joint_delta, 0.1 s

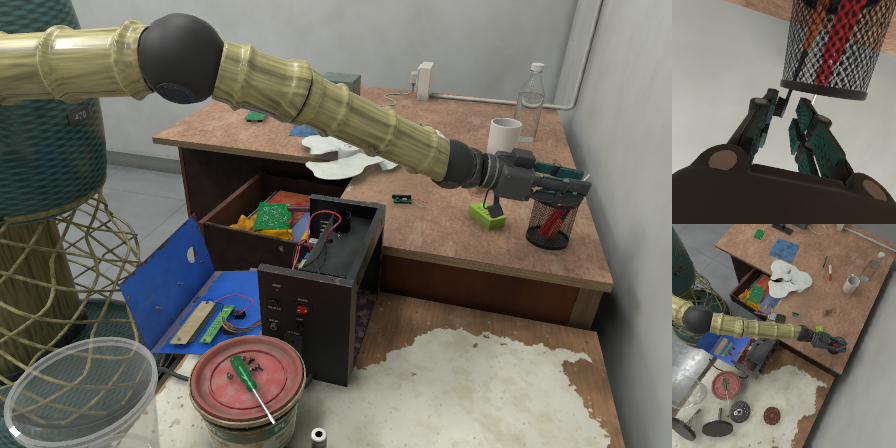R joints 100 1 43 53 5 28 -39, 1169 98 244, 95 25 -17, -23 96 14, 27. Torso joints 514. Camera 972 -818 639, -23 83 -50, 96 27 2

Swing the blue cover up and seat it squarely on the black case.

R496500501498495501502500 T509
